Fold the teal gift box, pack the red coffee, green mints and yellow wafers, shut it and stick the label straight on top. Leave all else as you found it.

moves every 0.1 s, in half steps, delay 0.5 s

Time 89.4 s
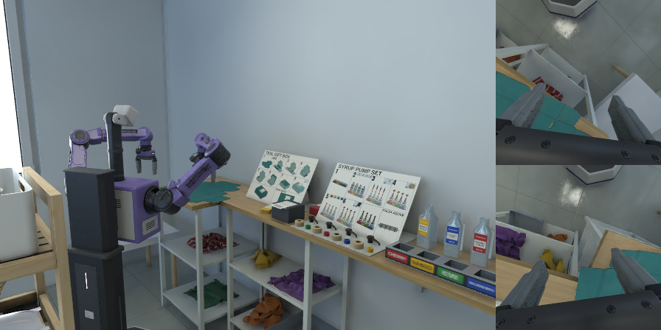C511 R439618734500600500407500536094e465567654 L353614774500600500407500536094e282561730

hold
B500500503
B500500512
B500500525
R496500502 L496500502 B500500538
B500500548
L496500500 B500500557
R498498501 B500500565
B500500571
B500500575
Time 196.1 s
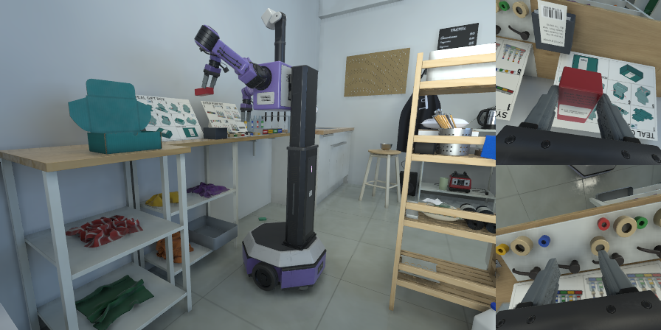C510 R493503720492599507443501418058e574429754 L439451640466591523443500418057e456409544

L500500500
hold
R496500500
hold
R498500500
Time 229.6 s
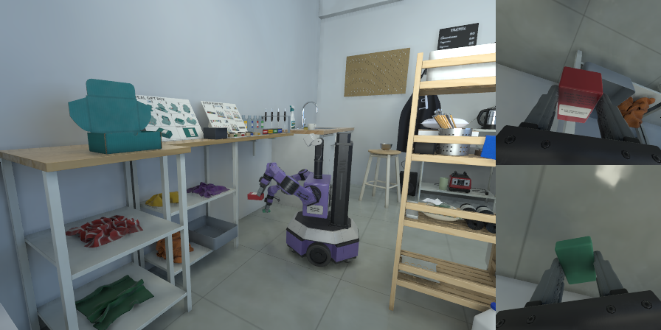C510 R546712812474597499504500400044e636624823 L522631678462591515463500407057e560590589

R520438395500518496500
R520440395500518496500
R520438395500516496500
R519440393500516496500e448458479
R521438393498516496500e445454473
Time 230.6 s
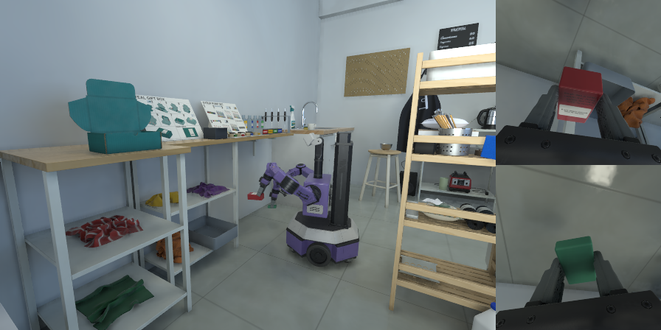C510 R555684764480598504477500403044e624610819 L522631678462591515463500407057e560590589

R511472451e475468468
Re491490489
R500498496
hold
hold
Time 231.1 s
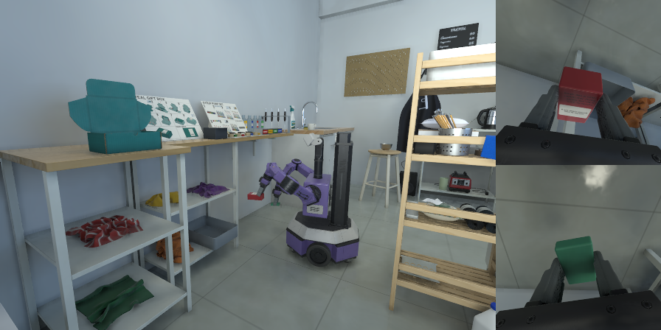C510 R560671741483598507465500406044e610596808 L522631678462591515463500407057e560589589

L500498500
R500494500 L500492500
R500486500e500488500 L500486500e500486500
R500478500e500478500 L500478500e500476500
R500470500e498470500 L500470500e500468500
R500466500e498464500 L500464500e500464500
R500456500e500456500 L502456500e500456500
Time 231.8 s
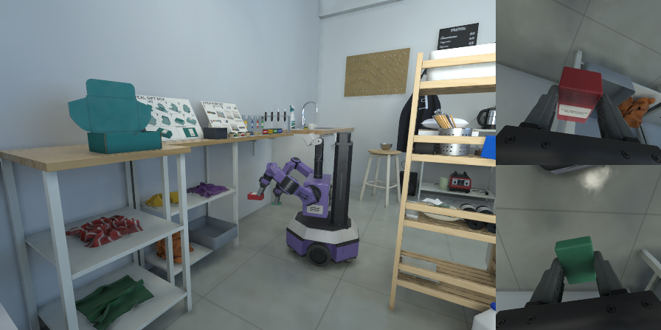C510 R560669739484599506464500407044e609594806 L522631678462591515463500407057e560589589

R500450500e500450500 L502448500e500450500
R500442500e502446500 L500442500e500446500
R500436500e504442500 L500436500e502444502
R500440500e504444500 L500440500e502446502
R500446500e502448500 L500446500e500450502
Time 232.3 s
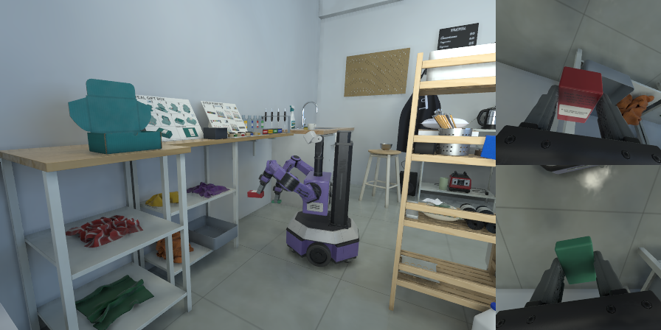C510 R560663739484599506464500407044e609587806 L522625678462591515463500407057e560582589

R500448500e500450500 L500448500e500450500
R500448500e500448500 L500448500e500448500
R500448500e500448500 L500448500e500448500
R500450500e500448500 L500450500e500448500
R500450500e500448500 L500448500e500448500
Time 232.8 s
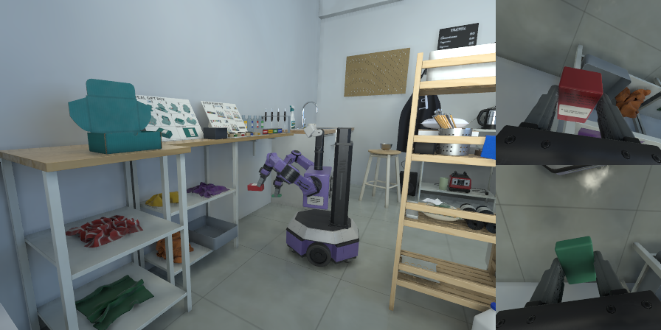C510 R560650739484599506464500407044e610575806 L522611678462591515463500407057e560570589

R500448500e500448500 L502446500e500448500
R500446500e500448500 L502444500e500448500
R500448500e500448500 L500448500e500448500
R502448500e500448500 L500448500e500448500
R502446500e500446500 L500446500e500448500
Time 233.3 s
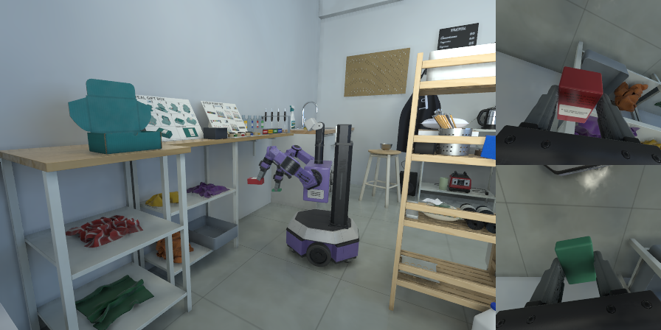C510 R560639739484599506464500407044e610565806 L522601678462591515463500407057e560560589

R500446500e500448500 L500446500e500448500
R500446500e500448500 L500446500e500448500
R500450500e500448500 L500448500e500448500
R500448500e500448500 L500446500e500448500
R500448500e500448500 L500448500e500448500
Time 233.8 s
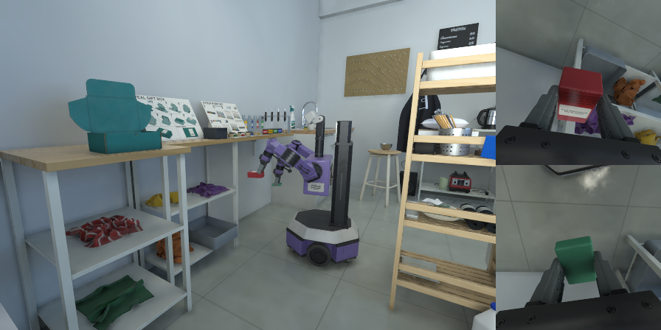C510 R560626739484599506464500407044e610551806 L522588678462591515463500407057e560546589

R500446500e500448500 L500448500e500448500
R500446500e500446500 L502446500e500446500
R500446500e500446500 L502446500e500446500
R500446500e500446500 L500444500e500446500
R500446500e500446500 L500446500e500446500
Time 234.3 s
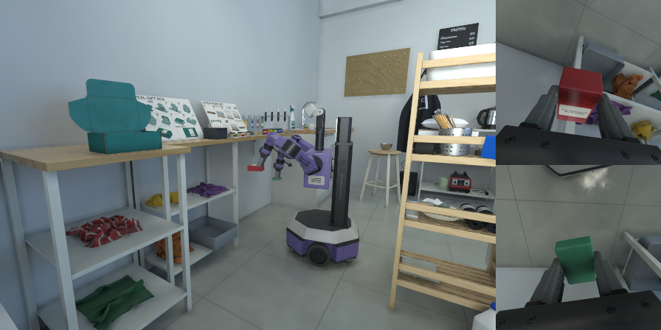C510 R560614739484599506464500407044e610539806 L522575678462591515463500407057e560534589

R500448500e500448500 L500446500e500446500
R500446500e500446500 L500446500e500446500
R502444500e500446500 L500444500e500446500
R500444500e500446500 L500444500e500446500
R500446500e500446500 L502446500e500446500
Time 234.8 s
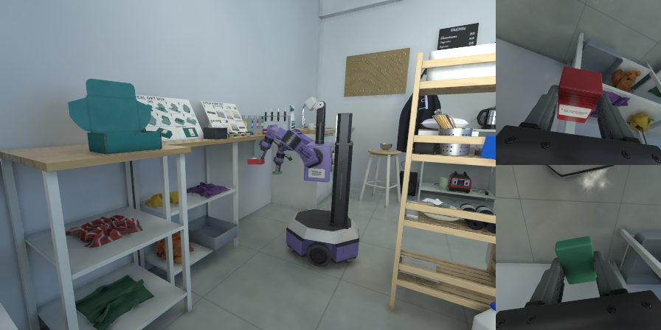C510 R560602739484599506464500407044e610527806 L522563678462591515463500407057e560522589

R500446500e500446498 L500446500e500446500
R500446500e500446500 L500446500e500448500
R502446500e500448500 L500446500e500448500
R500448500e500448500 L502448500e500448500
R500452500e498450500 L500450500e500448500
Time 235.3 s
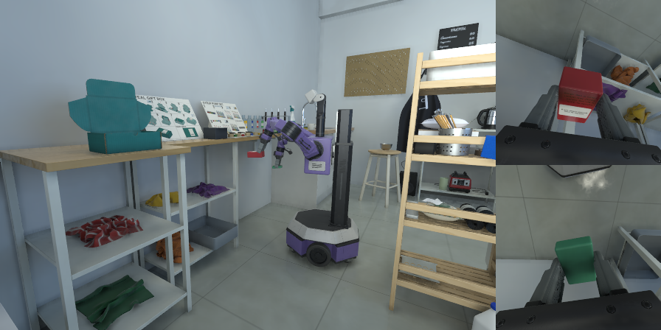C510 R560591739484599506464500407044e610517806 L522552678462591515463500407057e560512589

R500456500e498452500 L500454500e498450500
R500462500e496456500 L500460500e498454500
R500468500e498464500 L502468500e498464500
R502476500e498476500 L500476500e500474500
R502484500e500486500 L500484500
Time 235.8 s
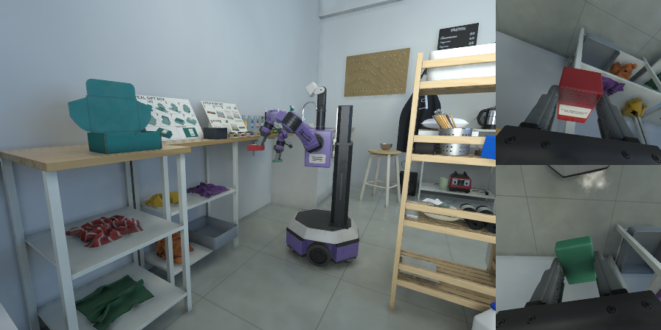C510 R560577739484599506464500407044e610502806 L522539678462591515463500407057e560497589

L500490500
hold
hold
hold
R500496500 L500496500
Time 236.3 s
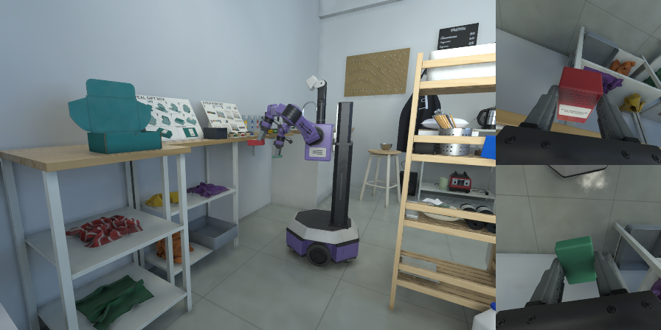C510 R560570739484599506464500407044e609496806 L522532678462591515463500407057e560490589

R500490500e500490500 L500490500e500492500
R500482500e500482500 L500482500e500484500
R500474500e500474500 L500474500e500474500
R500466500e500466500 L502466500e500466500
R500456500e500456500 L502456500e500456500
R500448500e500448500 L502446500e500450500
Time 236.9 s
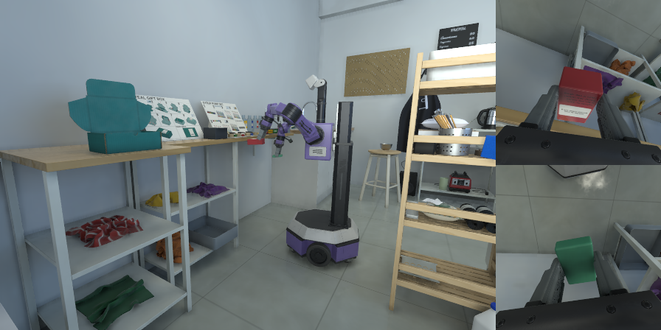C510 R560569739484599506464500407044e609494806 L522531678462591515463500407057e560489589

R502442500e502444500 L500440500e500446502
R502438500e504442500 L500436500e502444502
R500438500e504444500 L500438500e502444502
R500444500e500448500 L500444500e502448502
R500448500e500450500 L500450500e500450500
